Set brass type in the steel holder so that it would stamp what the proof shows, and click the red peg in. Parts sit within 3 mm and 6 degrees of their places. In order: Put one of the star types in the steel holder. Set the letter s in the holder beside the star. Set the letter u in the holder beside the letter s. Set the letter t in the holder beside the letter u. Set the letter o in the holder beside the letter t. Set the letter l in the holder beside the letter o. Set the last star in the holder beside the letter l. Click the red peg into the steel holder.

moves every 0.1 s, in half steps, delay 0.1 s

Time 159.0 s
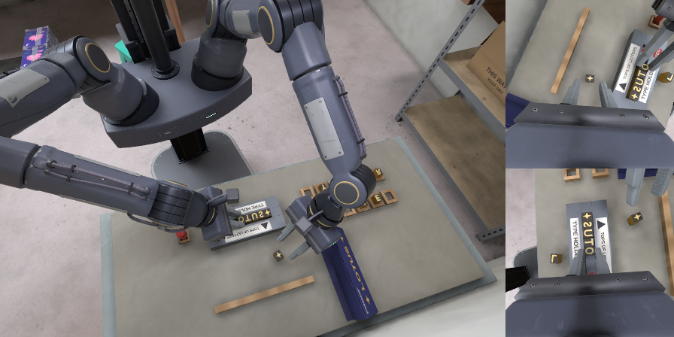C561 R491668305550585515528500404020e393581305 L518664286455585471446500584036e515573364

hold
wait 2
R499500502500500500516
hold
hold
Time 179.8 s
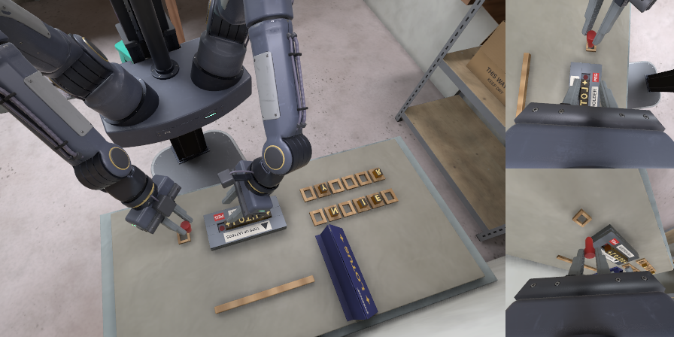C561 R463656298546587480540500592020e397543338 L485651307449585485472501596036e502554374

R582496518 L553440571
R567504515 L561460581
R538512509 L565484586
R514516505 L566498587e524482550
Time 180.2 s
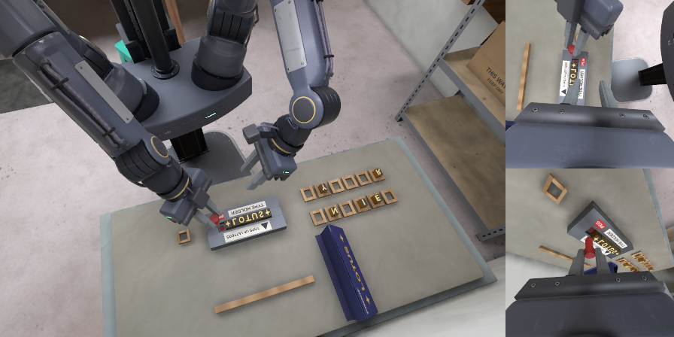C561 R478656301545587480540500592020e412542342 L497640322449585485472501596036e506544389

R502512501 L557506576
L544512562
R499500502 L525518537
L510520514
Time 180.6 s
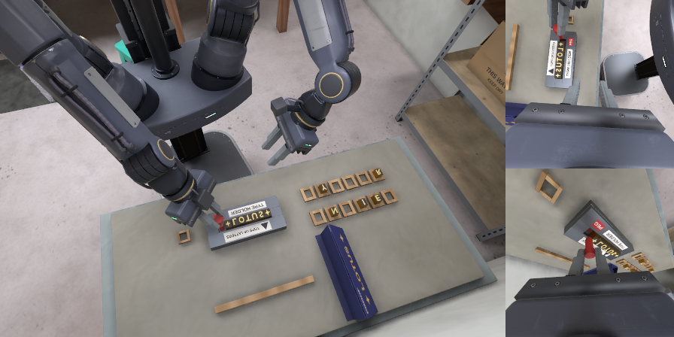C561 R479658301546587480540500592020e414544340 L509642337449585485472500596036e511541399

L501514503
hold
L499500502
hold
hold
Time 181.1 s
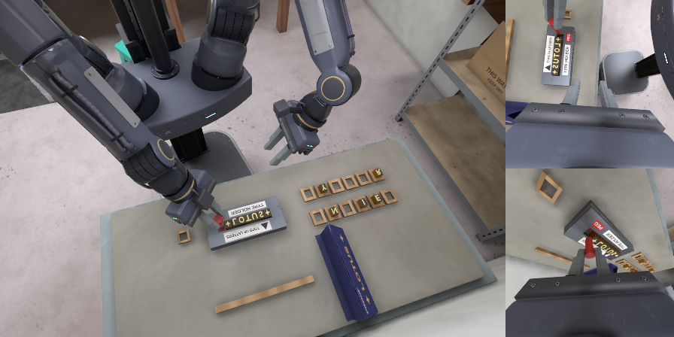C561 R479658301546587480540500592020e414544340 L509645338449585485472500596036e512542398

R499508502
R499518502
R499520502
R502514501
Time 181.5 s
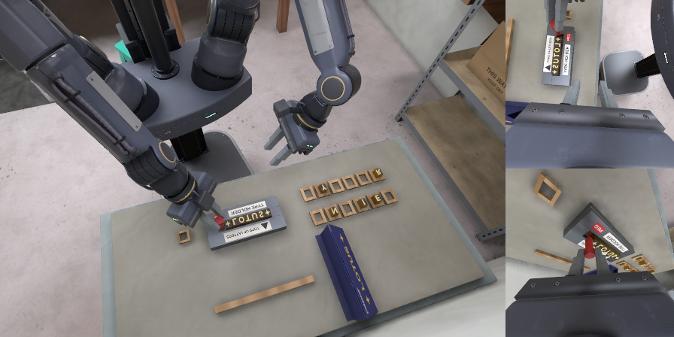C561 R479661301545587480540500592020e415545338 L509645338449585485472500596036e512542398

R501514503
R501514503
R499516502
R499520502
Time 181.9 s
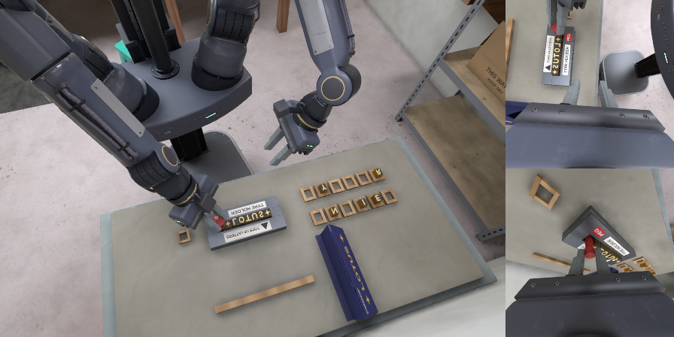C561 R480663301546587480540500592020e416547336 L509645338449585485472500596036e512542398

R499524502
R499526502
R499526502
hold
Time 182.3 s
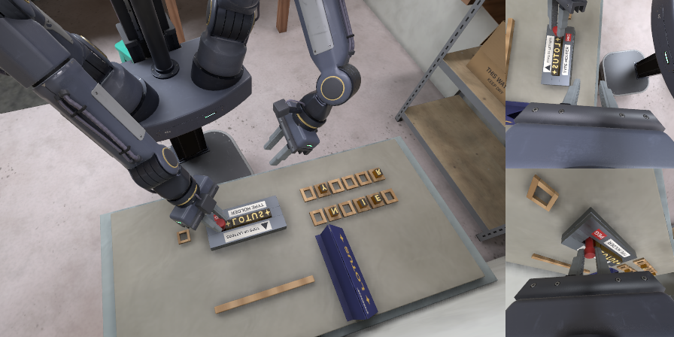C561 R480665301547586480540500592020e415549334 L509645338449585485472500596036e513542398

hold
R496512502
R496504502
R496500502
R498498503
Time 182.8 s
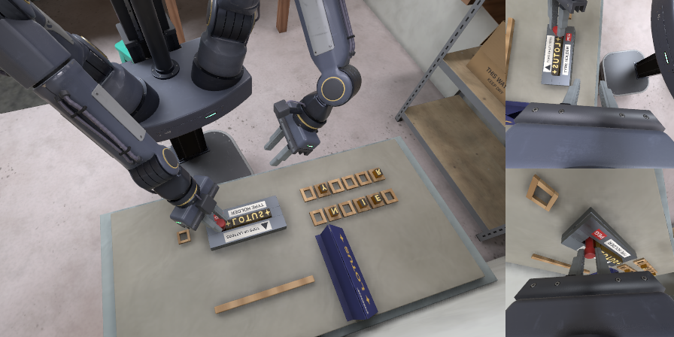C561 R480665301546586480540500592020e415549334 L510645337449585485472500596036e512542398

R498496503
hold
hold
R496496502500500500516
hold
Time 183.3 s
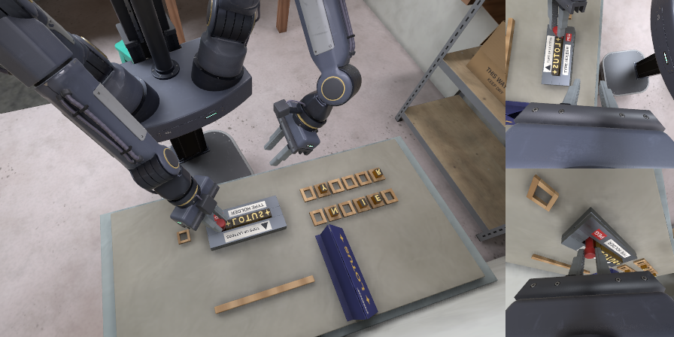C561 R480665301546587480540500592020e416548334 L509645337449585485472500596036e512542398

hold
hold
hold
R499498502
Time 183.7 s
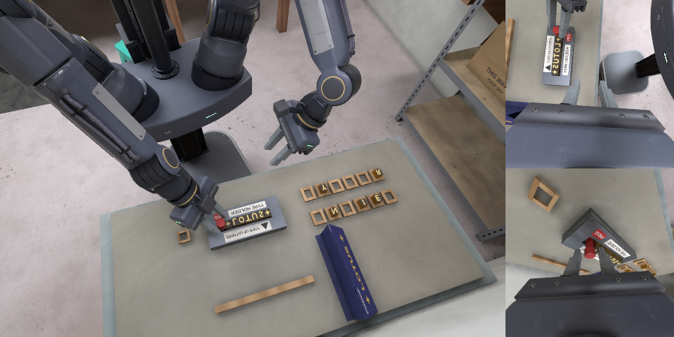C561 R480665301546587480540500592036e416548334 L509644338449585485472500596036e512542398

R500486500
R499462502
R479440502e468466539
R447428502e437458546
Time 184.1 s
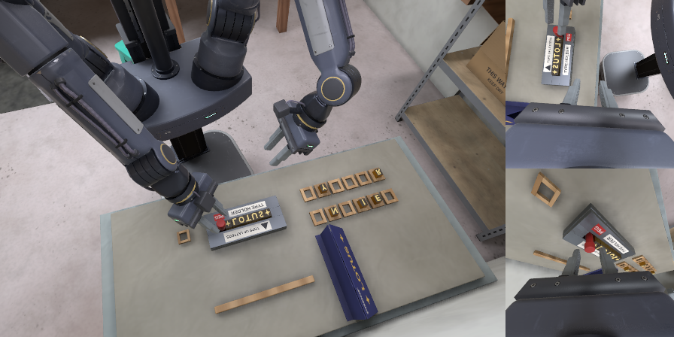C561 R479660301546587480540500592036e415546337 L509645337449585485472500596036e512542398

R420432503e417460547
R405438504e405466546
R410454503e416478541
R429466504e437486534
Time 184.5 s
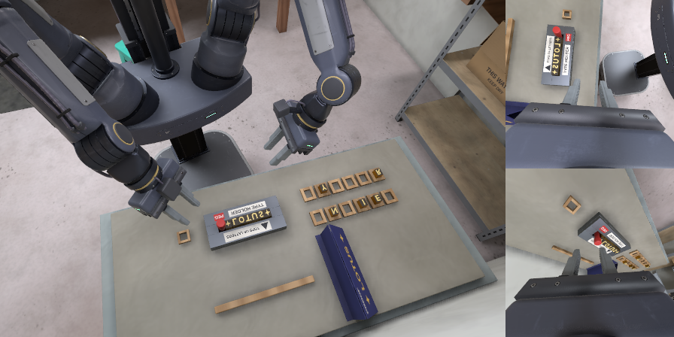C561 R463646302546586480540500592036e399538347 L509644338449585485472500596036e512542398

R454478503e462492523
Re484496509
hold
R499500502
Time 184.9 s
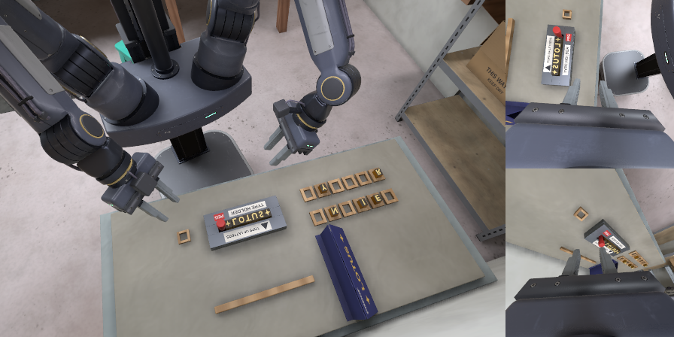C561 R455642302546587480540500592036e389536353 L509645337449585485472500596036e512542398

hold
hold
hold
hold
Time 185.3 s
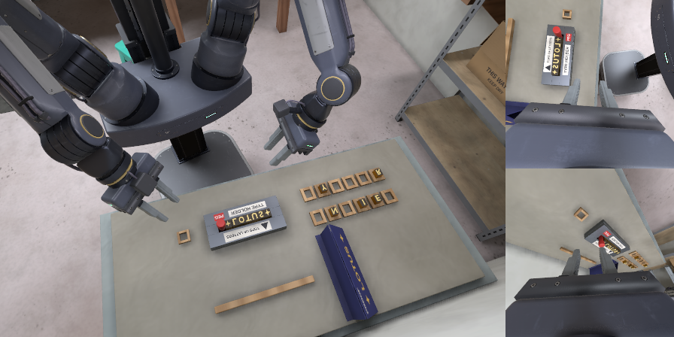C561 R455642302546587480540500592036e389536353 L509645337449585485472500596036e512542398

hold
hold
hold
hold
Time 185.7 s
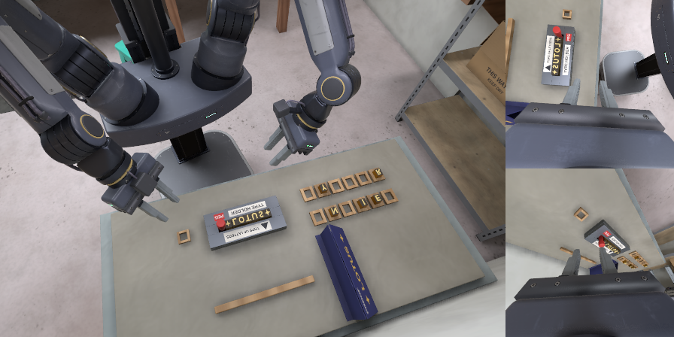C561 R455642302546587480540500592036e389536353 L509645337449585485472500596036e512542398

hold
hold
hold
hold
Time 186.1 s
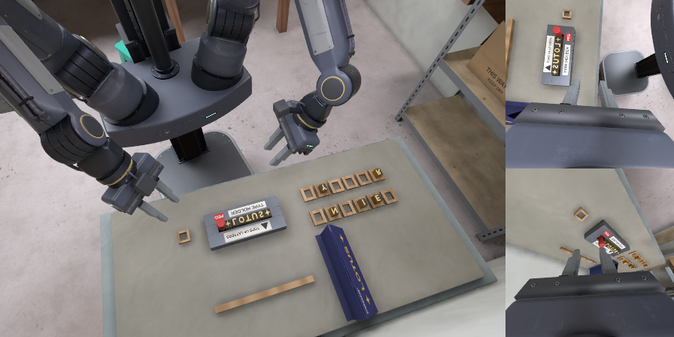C561 R455642302546587480540500592036e389536353 L509645337449585485472500596036e512542398

done
